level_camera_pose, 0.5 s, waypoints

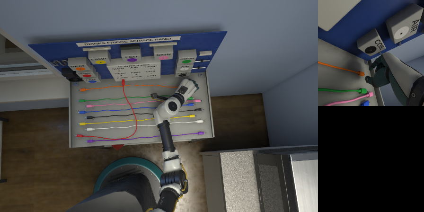R 154 1224 310, 45 88 16, 37 -35 86, 10, tips 15 29 124, 15 64 125, 6 43 75, -10 40 66, -21 39 60. Base. Camera 1270, 0 98 18, 100 0 0
R538806327545588516537465586010t500500500i500500500m500500500r500500500l500500500 B500500500

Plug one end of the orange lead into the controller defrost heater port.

R537808328572570503502494600010m500500499l500500499
